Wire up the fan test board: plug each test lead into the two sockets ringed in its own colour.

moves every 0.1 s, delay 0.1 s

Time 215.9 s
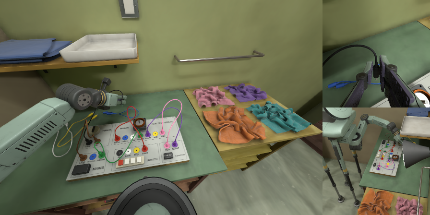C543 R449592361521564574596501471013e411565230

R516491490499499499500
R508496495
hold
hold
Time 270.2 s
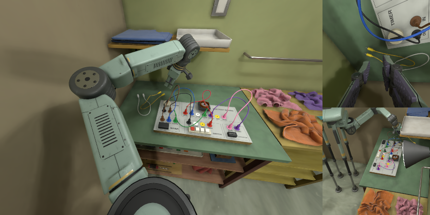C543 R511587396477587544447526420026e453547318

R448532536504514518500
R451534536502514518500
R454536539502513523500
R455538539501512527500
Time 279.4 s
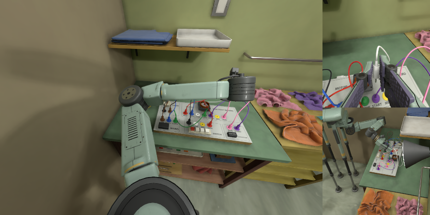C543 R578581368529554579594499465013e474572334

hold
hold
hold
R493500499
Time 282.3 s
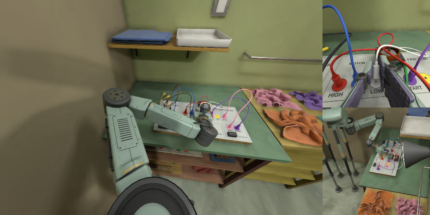C543 R558615366522534591597500476013e459570328

R500500499496500501500
R500500498492500502500
R499499498489500503500
R499499498487500503500
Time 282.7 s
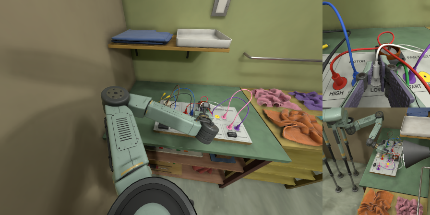C543 R558615365521542588597500477013e459569328

R499499498486500503500
R499499498486500503500
R500499498488500503500
R500499498491500503500
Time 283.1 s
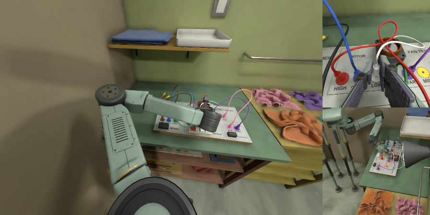C543 R557615365519561577597500477013e457565326

R500500498495500501500e501495499
hold
hold
R500500500
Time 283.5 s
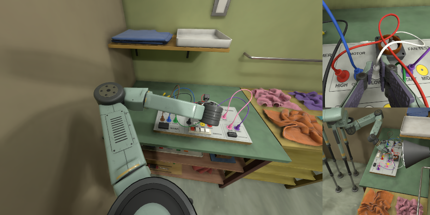C543 R557615364518564574597500477013e457564326

R500500500500500500493
R500500500500500499493
R499501500501500498494
R499503500
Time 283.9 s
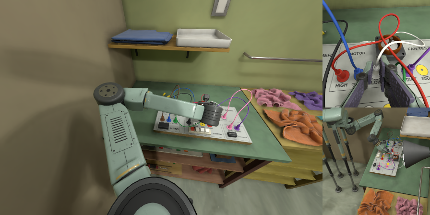C543 R557615364519564575597499477013e457564326

R500505500
R500507500
R500509500
R500509500
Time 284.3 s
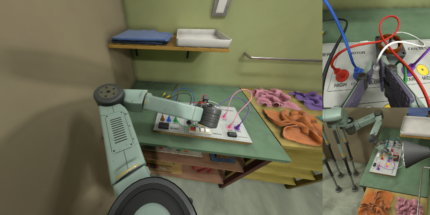C543 R557616364519563576597498477012e456565326

R500510500
R500512501
R500513501
R500513501
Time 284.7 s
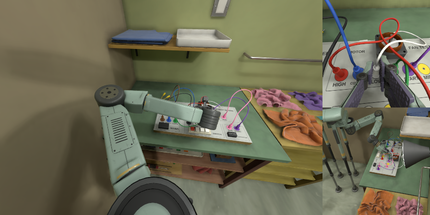C543 R557617364519562576597498477012e456566326

R500515500
R500517500
R500517500
R500519500
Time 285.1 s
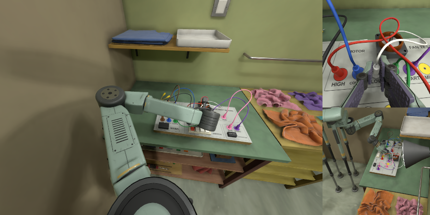C543 R557618364520561577597498477012e456567327

R500502501498500501500
hold
hold
hold
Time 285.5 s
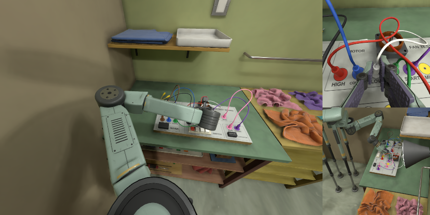C543 R557618364519562576597498477012e456567326

hold
hold
R501500500498501501514
R501499500
R500498500
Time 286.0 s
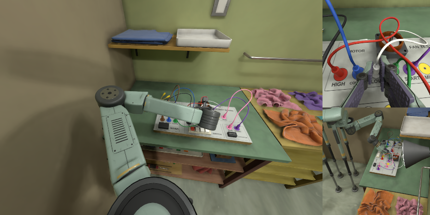C543 R557618364519563575597498477013e456567326

R499497499
R499493495
R498487491500500501500
R496477487499501503500
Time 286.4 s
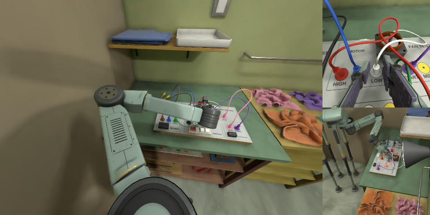C543 R557617363520564575597498476026e456566326

R494467485497502504500
R493455489497504507500
R492445496497507510500
R495440510498511515500e498471488
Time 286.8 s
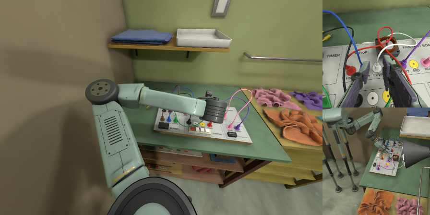C543 R554600358518567572596505472026e453554321

R499443525499514519500e507484498
R505461544501517522500e517491506
R509484558503519523500e522503513
R512505566505521524500e525513518
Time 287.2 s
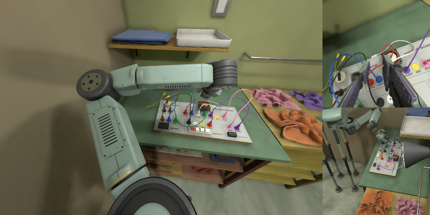C543 R554582367514572568586526455026e456549321

R514522565506521523500e524517518
R514535559505521523500e522514515
R513544551503522522500
R513551539497524523500
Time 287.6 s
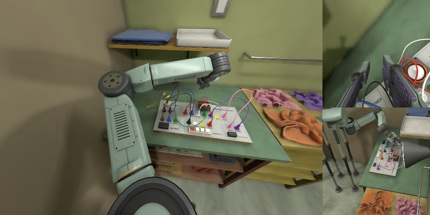C543 R559588393510572568556553436026e466554328

R513553527490524522500
R513549513483523520500
R511542502478519516500
R508533495478515512500
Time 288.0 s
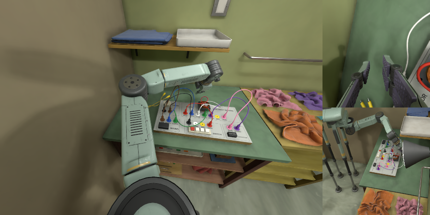C543 R564608405507583555514554417026e478560333

R505525492481511508500
R502518492486507505500
R501512493490504503500
R500507496494502501500
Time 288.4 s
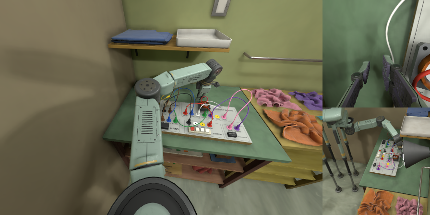C543 R567619402503596529494529405026e489565336

hold
hold
hold
R510500499494497500500
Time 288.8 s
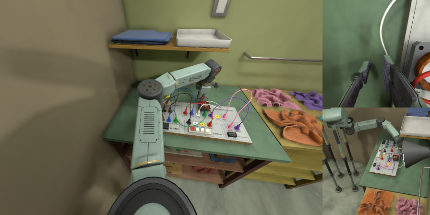C543 R567621401502597524492524403026e490566336

R519500497487495500500
R525501494484494501500
R522503493486495502500
R515506494491497501500
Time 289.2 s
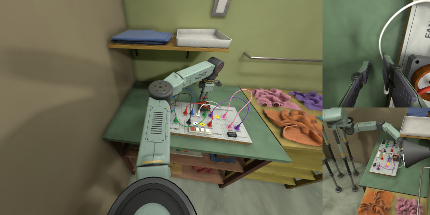C543 R573621400501600509497509400026e503568337

R508509496495499501500
R501511499
R500511500
R500508501
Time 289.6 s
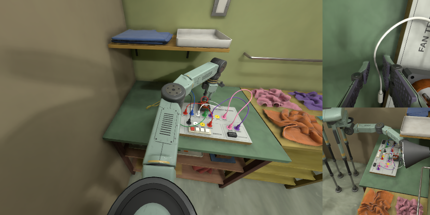C543 R577624398499600500500500400026e512570336

R500505502
R496502508
R492500515
R491499520500499500500
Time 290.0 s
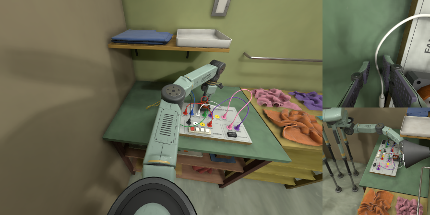C543 R577626400499600500500500400026e512572336

R492500522500498500500
R494500521500498500500
R496500518501498500500
R498500511501498500500
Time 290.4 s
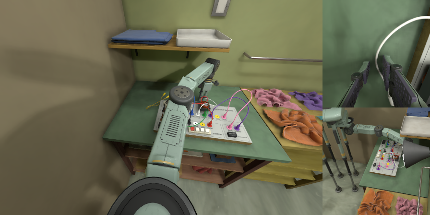C543 R573626408499600500502500400026e522572334

R499500503501497500500
R499499496500497500500
R498498492500498500500
R499498492
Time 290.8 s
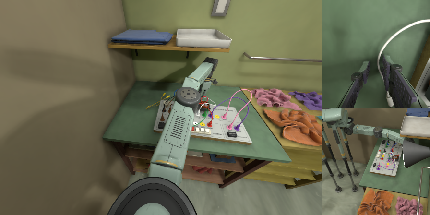C543 R572626410500600500506500400026e525573334

hold
hold
hold
hold
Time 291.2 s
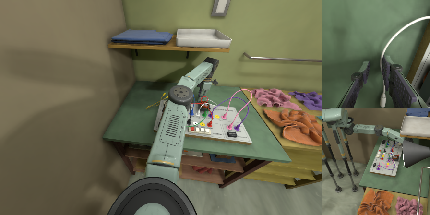C543 R572626408499600500506500400026e519572335

R492500497
R483499493500502499500
R470496490500503499500
R463494487500504500500
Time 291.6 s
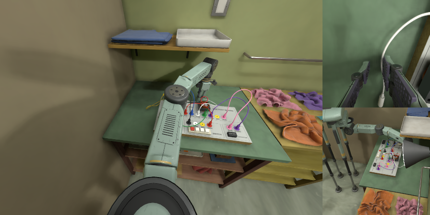C543 R569626407500600500505500400026e512572336

R461493489499505500500
R466494493499505500500
R474497496499504500500
R484499498499503500500
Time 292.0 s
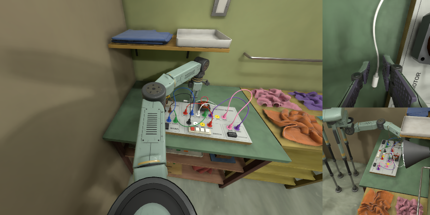C543 R553623402500600501498501400026e489569337

R493500499
R498500500
hold
hold
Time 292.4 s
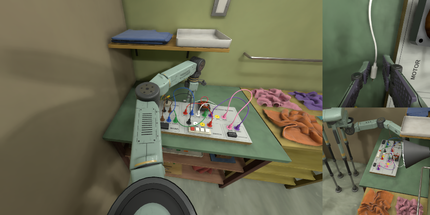C543 R550623402500600500496500400026e488569337

R498501501500503500494
R496503502501507500500
R494504502501509500500
R495505502500510500500
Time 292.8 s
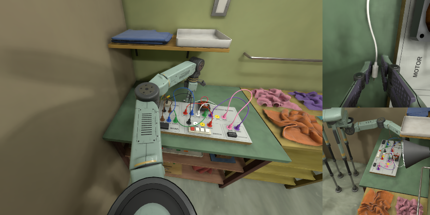C543 R549624403500600500490501401020e487570337

R497507501500507500500
R499508500
hold
R500501500
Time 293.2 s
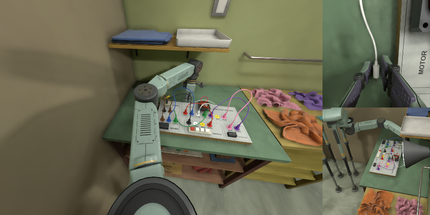C543 R548626403500600501482501402020e486571337

hold
hold
R500500500500500500491
hold
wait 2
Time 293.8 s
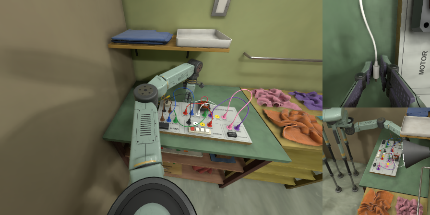C543 R548626403500600501482501402014e486571337

hold
hold
R499496501
R496490504502498500500
R497485506506496499500
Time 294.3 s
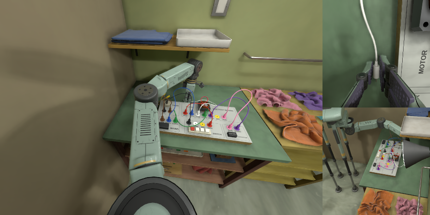C543 R547624403500600501483502401013e486570336

R500484508513492497500
R503484509520488494500
R506485509524486491500e464496491
R509483507525483487500
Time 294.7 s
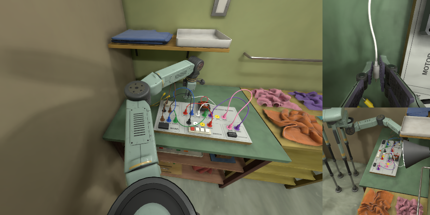C543 R548619407504597522496522403013e479567335

R514479505523480483500
R518475502520478481500
R522473500516478479500
R526470497512477476500
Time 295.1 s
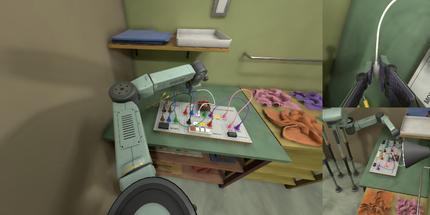C543 R554610408514583554531548418013e467565331

R530466493508476474500
R535465486505477474500
R538464477502478475500
R534468469500479476500
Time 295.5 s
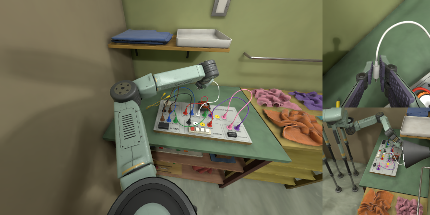C543 R567596404521569569571537440013e468565331

R529471461499478476500
R522477454499477478500
R516482447499478481500
R506490444499480486500
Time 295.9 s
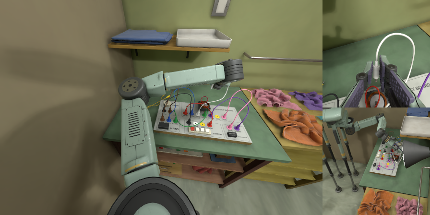C543 R578584387520563575593510466013e476563333

R495497443500481491500
R484503445501483496500e511484498
R476508447502485500500e505477495
R469514451502487502500e502472491
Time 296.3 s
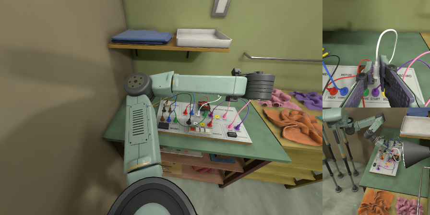C543 R574584361507559580600499492013e482556333

R467522455501488502500e499476492
R469533462501491501500e500487495
R475543470501494501500e503490497
R480550481500496501500e504498500
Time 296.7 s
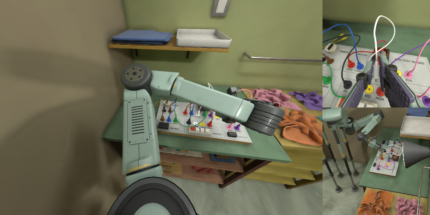C543 R564593346497557582600499504013e482550331

R483551492500498501500
R483541505500500501500
R479526516500502501500
R479511519499502500500
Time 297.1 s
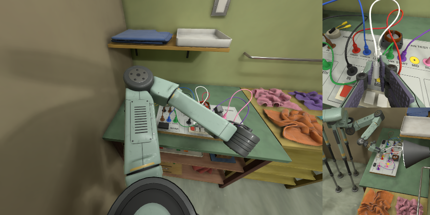C543 R556611345495555583600500506013e482551331

R483504517499502500500
R490502511
R495501505
hold
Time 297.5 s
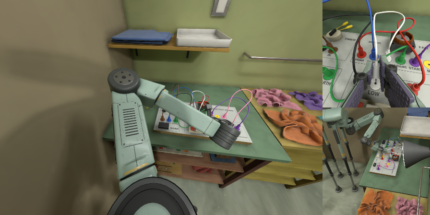C543 R550613351497556583600500503013e470552329

hold
hold
R500502499
R501505498
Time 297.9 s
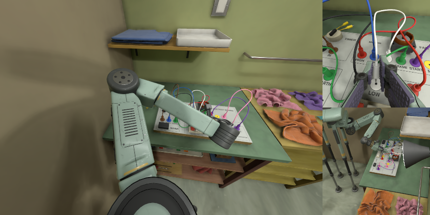C543 R550613351497556583600500503013e470552328

R501506498
R500505499
hold
R500502500499500500500
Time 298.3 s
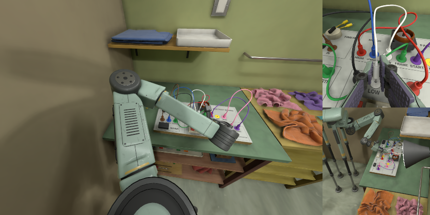C543 R550615350497556583600500503013e471553329

R500501499496500500500
R500500498492500499500
R500499497488500499500
R500498496485500499500
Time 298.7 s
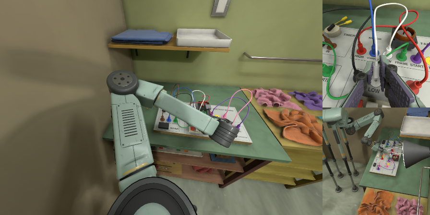C543 R550615350498562579600500503013e469554329

R500499496485500500500
R500499496485500500500
R500499496487500500500
R500500497489500499500
